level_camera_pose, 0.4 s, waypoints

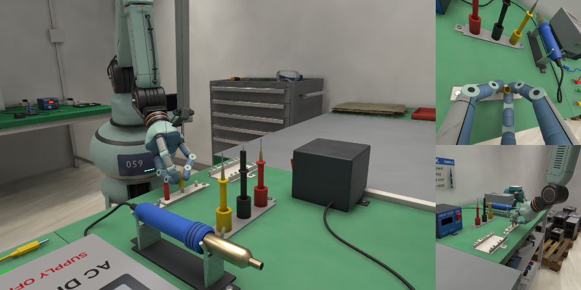R -98 240 630, 34 60 -72, -90 0 -43, 6, tips 0 -17 147, 6 3 146, -7 4 146. Base. Camera 288, -1 26 97, 100 3 0
R476560408534560428410500457006t500500500i500500500m500500500 B500500500

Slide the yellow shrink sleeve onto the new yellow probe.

R488531384530573439419486443000t500506498i494496497m506495496
